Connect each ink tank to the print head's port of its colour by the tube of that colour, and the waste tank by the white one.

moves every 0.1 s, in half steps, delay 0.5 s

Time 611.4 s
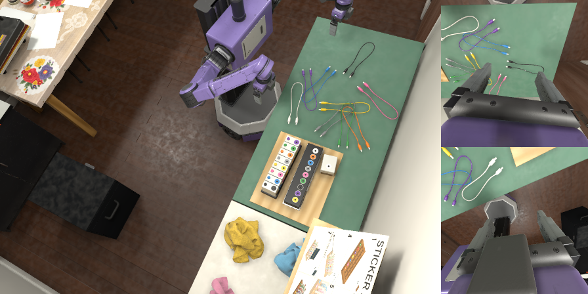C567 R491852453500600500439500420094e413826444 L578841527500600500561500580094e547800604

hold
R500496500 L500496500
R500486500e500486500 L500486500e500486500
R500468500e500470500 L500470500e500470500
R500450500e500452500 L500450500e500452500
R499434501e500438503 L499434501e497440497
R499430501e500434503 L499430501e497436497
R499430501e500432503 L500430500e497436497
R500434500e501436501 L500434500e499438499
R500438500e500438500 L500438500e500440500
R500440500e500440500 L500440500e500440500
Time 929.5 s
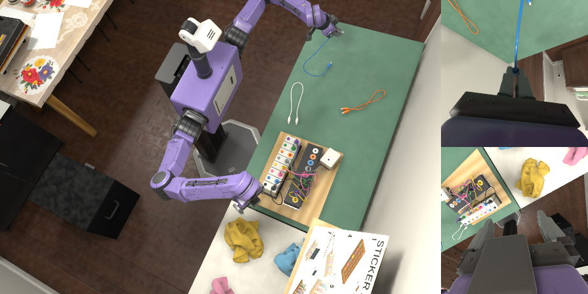C567 R474820324500600500427500431094e398799337 L579838521560579515476500597011e500822575

L495326513487486533500e497350397
L491340502489486532500
L489360491489488529500
L491392484492490521500
L492422483492494512500
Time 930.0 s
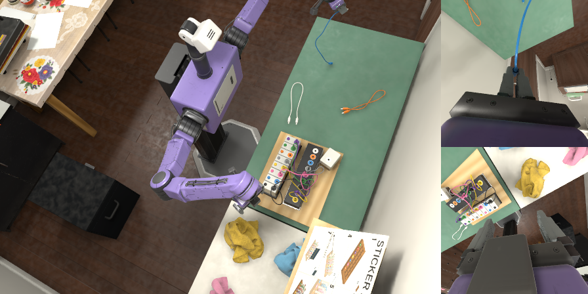C567 R474820324500600500427500431094e398799337 L579802524542590514468500595011e505799564

L495454488
hold
hold
hold
hold
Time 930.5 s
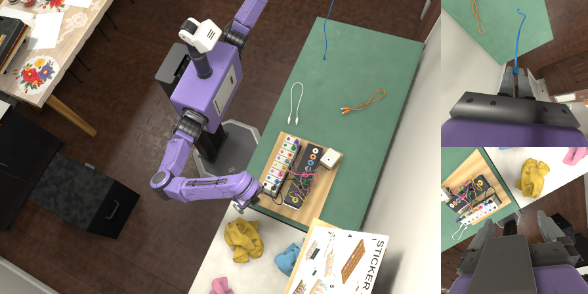C567 R474820323500600500427500431094e398799337 L578777523524597511462499592011e504776543

hold
hold
hold
hold
hold
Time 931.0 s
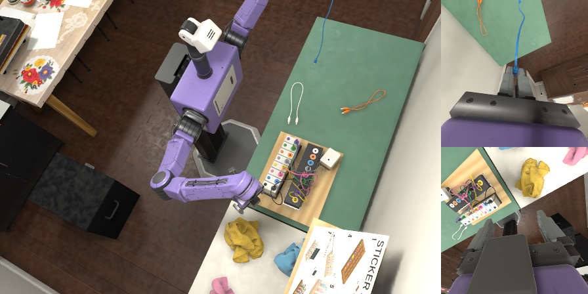C567 R474820324500600500427500431094e398799337 L577774523523597509461500592011e503774539

hold
hold
hold
hold
hold
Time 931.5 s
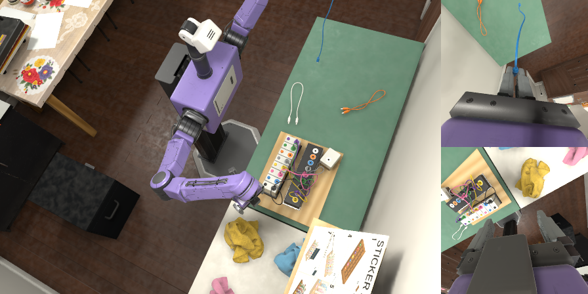C567 R474820324500600500427500431094e398799337 L577774523523597509461500592011e503774539

hold
hold
hold
hold
hold
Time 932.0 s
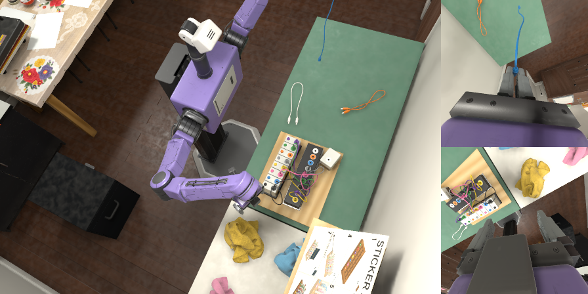C567 R474820324500600500427500431094e398799337 L577774523523597509461500592011e503774539

hold
hold
hold
hold
hold
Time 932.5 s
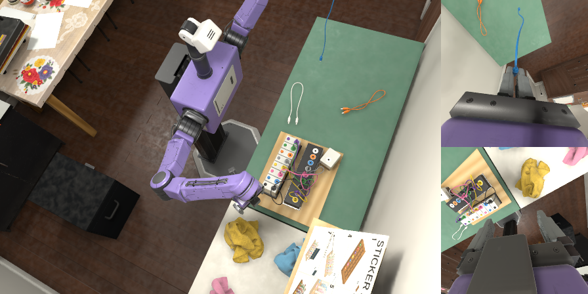C567 R474820324500600500427500431094e398799337 L577774523523597509461500592011e503774539

hold
hold
hold
hold
hold
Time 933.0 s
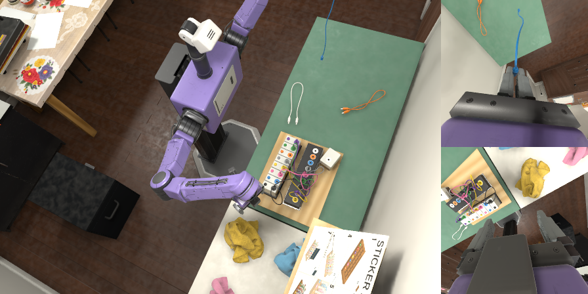C567 R474820324500600500427500431094e398799337 L577774523523597509461500592011e503774539

hold
hold
hold
hold
hold
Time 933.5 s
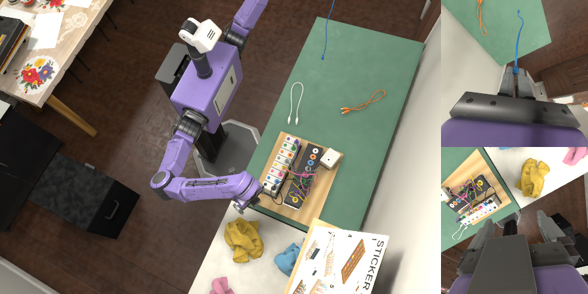C567 R474820324500600500427500431094e398799337 L577774523523597509461500592011e503774539

hold
hold
hold
hold
hold
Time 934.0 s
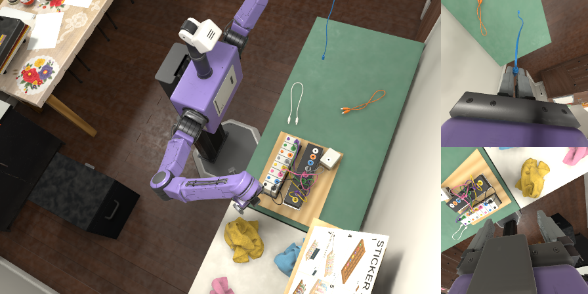C567 R474820324500600500427500431094e398799337 L577774523523597509461500592011e503774539

hold
hold
hold
hold
L497516479
L493536452
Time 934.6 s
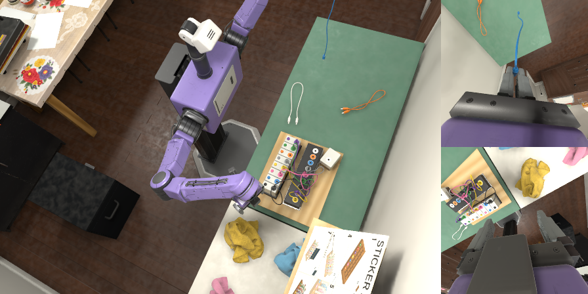C567 R474820324500600500427500431094e398799337 L577774523523597509461500592011e503774539

L486562417
L482582392
L478598376e513522520
L476610370e521526514
L475622376e528530510
L474630383e529532508
L473640397e531534507
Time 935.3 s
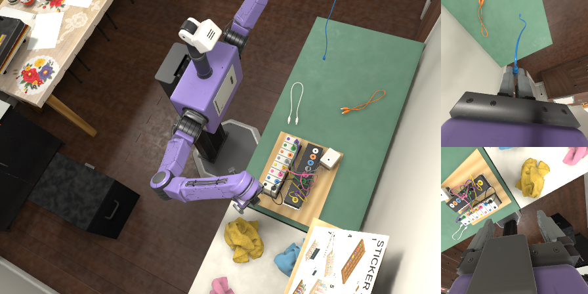C567 R474820324500600500427500431094e398799337 L577780516523597510461500592011e503776542

L473646405e531534504
L473648408e534534496
L471648407499500501500e536530483
L470642397495496510500e541524462
L467634384491492519500e546520441
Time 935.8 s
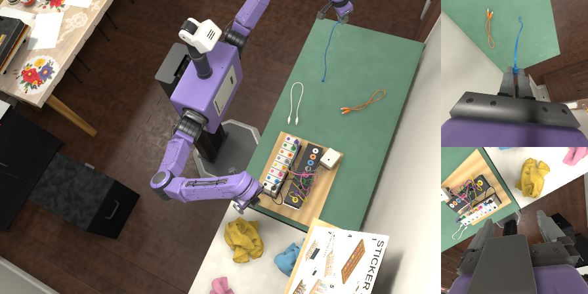C567 R474820324500600500427500431094e398799337 L572801493523597510461500592011e508781544

L466624371483488535500e551522423
L462614361477482546500e555528409
L462606353471480554500e556540405
L461600348468478557500e555552403
L463596344465478557500e551564404
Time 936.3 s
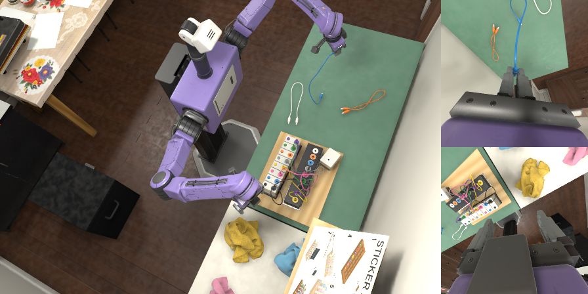C567 R474820324500600500427500431094e398799337 L567828475521597510460500592011e514786540

L461594343464476555500e548574407
L463592341461476555500e542582410
L464590340460476554500e538594414
L467590340458476552500e532604414
L467590340457476551500e525614412
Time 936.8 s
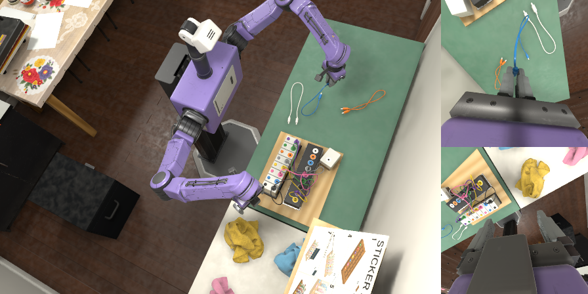C567 R474820324500600500427500431094e398799337 L561848450492600496450499587011e524793523

L467592346456476549500e515618419
L469594357457476548500e504626425
L471596383463480540500
L475594414470484530500
L480580445479488519500
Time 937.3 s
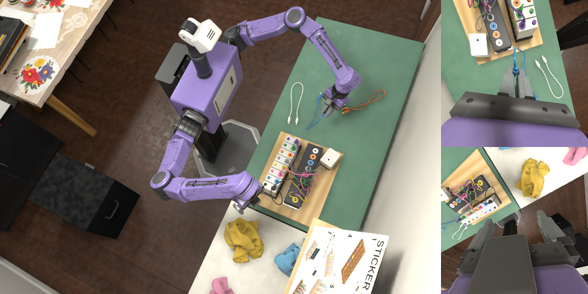C567 R474820324500600500427500431094e398799337 L553867418459585468437500578011e531809506

L486564470
L491542484
L495526491
hold
L500506497
